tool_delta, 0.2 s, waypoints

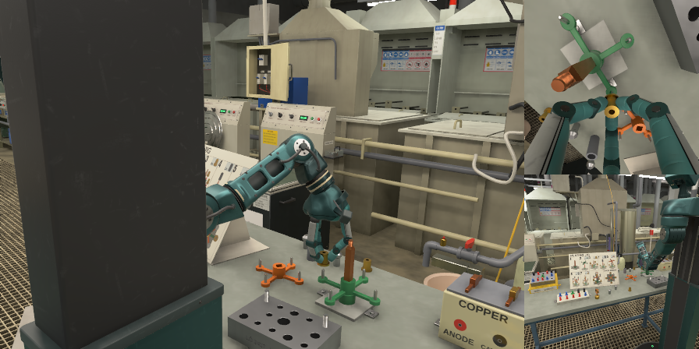R 143 395 869, 0 100 0, -97 0 23, 13, tips 0 -15 152, 13 8 152, -12 7 151. Base. Camera 491, 0 24 97, 100 -1 0

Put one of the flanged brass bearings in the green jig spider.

R499500503500500500487t500513493i482490489m517490490 B500500500
